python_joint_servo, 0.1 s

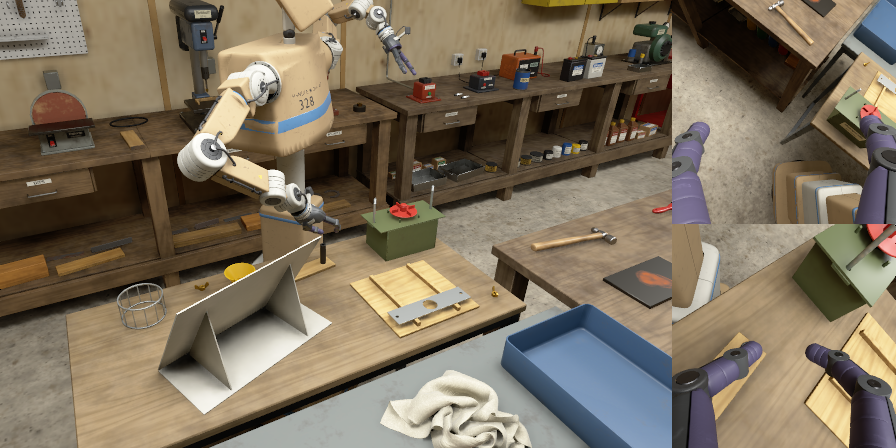R joints 12 76 -61 123 -21 -5 99, 241 -233 144, 24 65 -72, 94 2 34, 37, tips 0 -27 146, 0 27 147. L joints 64 122 -30 140 -57 24 -131, 294 428 497, 65 -19 -73, -2 -97 24, 126, tips 0 75 146, 0 -74 147. Torso joints 732. Base. Camera 755 -1467 924, -32 81 -49, 93 37 1
right.servo_j([0.209, 1.318, -1.062, 2.148, -0.369, -0.085, 1.728])
right.gripper.move(0.037)
right.move_thumb(0.000, -0.027, 0.146)
right.move_index(0.000, 0.027, 0.147)
left.servo_j([1.125, 2.127, -0.532, 2.435, -0.997, 0.417, -2.282])
left.gripper.move(0.126)
left.move_thumb(0.000, 0.075, 0.146)
left.move_index(0.000, -0.074, 0.147)
torso.move(0.732)
base.move(0.000, 0.000, 0.000)

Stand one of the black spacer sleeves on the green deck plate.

right.servo_j([0.112, 1.285, -1.090, 2.023, -0.288, 0.056, 1.946])
right.gripper.move(0.038)
right.move_thumb(0.000, -0.028, 0.146)
